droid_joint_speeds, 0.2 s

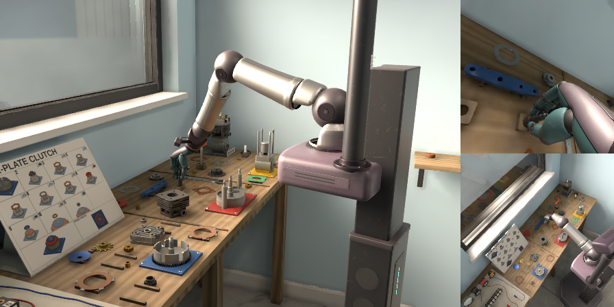R joints -3 74 -26 68 -91 -19 106, 727 -115 57, 0 -1 -100, 100 -9 0, 10, tips 15 33 124, 21 58 126, 4 58 126, -13 58 121, -27 59 109. Torso joints 814. Base. Camera -424 1196 618, 55 -79 -26, -82 -57 1

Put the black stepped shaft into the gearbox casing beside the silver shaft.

[0.00, 0.00, 0.00, 0.00, 0.00, 0.00, 0.00, 1.00, 0.004, 0.051, -0.014, 0.000, -0.029, -0.009, 0.000, -0.009, -0.004, 0.000, -0.019, 0.000, 0.000, -0.019, 0.000, 0.000, 0.000, 0.000, 0.00]
